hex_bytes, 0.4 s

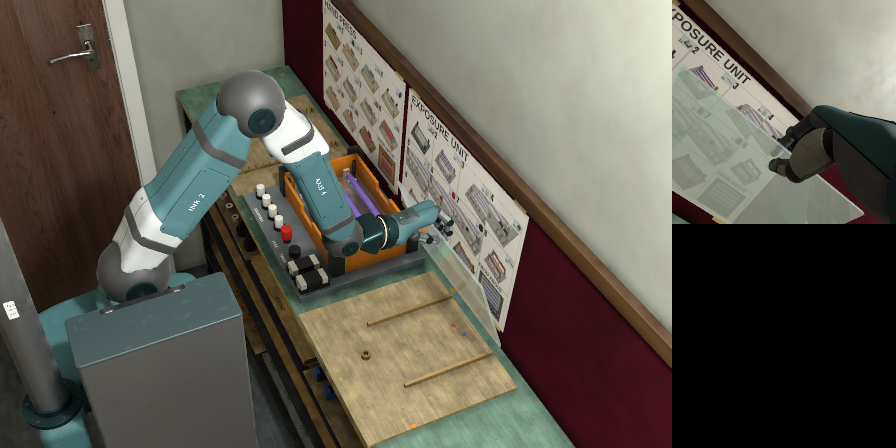R 207 1083 1133, 57 78 25, 72 -63 30, 1, tips 15 32 124, 24 48 125, 5 48 125. Base. Camera 2225, 0 68 73, 100 0 0

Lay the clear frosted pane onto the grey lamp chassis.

7FD8068067F87FD7FDFFF8008008007FA7EF7F7800800800B68801805
